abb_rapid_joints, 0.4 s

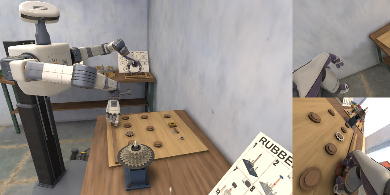R joints 88 3 -115 94 77 -102 156, 452 -31 11, -11 -6 -99, 43 -90 0, 23, tips 16 20 106, 17 73 107, 6 44 72, -10 40 64, -21 39 58. L joints 97 79 -83 129 63 -92 78, 467 361 236, 1 -1 -100, -86 -50 -1, 55, tips 15 -12 124, 24 -82 125, 7 -82 125, -10 -40 66, -21 -39 59. Torso joints 681. Base. Camera 814 -871 526, -19 91 -36, 98 20 0
T_ROB_R: MoveAbsJ [87.8,2.7,-114.7,94.1,77.4,-102.5,155.7], vmax, fine, tool0;
T_ROB_R: g_MoveTo 23.4;
T_ROB_R: Set_thumb [16.4,19.8,106.1];
T_ROB_R: Set_index [16.7,72.7,106.8];
T_ROB_R: Set_middle [5.9,43.7,72.1];
T_ROB_R: Set_ring [-9.9,40.1,64.0];
T_ROB_R: Set_little [-21.2,38.8,57.6];
T_ROB_L: MoveAbsJ [97.1,79.2,-83.5,129.2,63.0,-91.6,77.5], vmax, fine, tool0;
T_ROB_L: g_MoveTo 55.0;
T_ROB_L: Set_thumb [15.0,-11.8,124.2];
T_ROB_L: Set_index [23.8,-81.9,125.4];
T_ROB_L: Set_middle [6.6,-81.7,125.5];
T_ROB_L: Set_ring [-9.8,-40.0,66.0];
T_ROB_L: Set_little [-21.2,-39.3,59.2];
Set_torso [681.0];
Set_base [0.0,0.0,0.0];

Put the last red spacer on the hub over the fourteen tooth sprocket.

T_ROB_R: MoveAbsJ [88.4,2.9,-114.1,94.6,77.9,-103.0,155.7], vmax, fine, tool0;
T_ROB_R: g_MoveTo 18.8;
T_ROB_R: Set_thumb [16.3,23.4,105.5];
T_ROB_R: Set_index [16.7,69.7,106.8];
T_ROB_R: Set_middle [6.0,43.6,68.3];
T_ROB_R: Set_ring [-9.9,40.1,61.1];
T_ROB_R: Set_little [-21.0,39.8,55.0];
T_ROB_L: g_MoveTo 55.7;
T_ROB_L: Set_thumb [15.1,-11.8,124.2];
T_ROB_L: Set_index [23.7,-82.1,125.4];
T_ROB_L: Set_middle [6.6,-81.9,125.5];
T_ROB_L: Set_ring [-9.9,-40.2,65.6];
T_ROB_L: Set_little [-21.3,-39.8,58.8];
Set_base [0.1,-0.1,0.0];
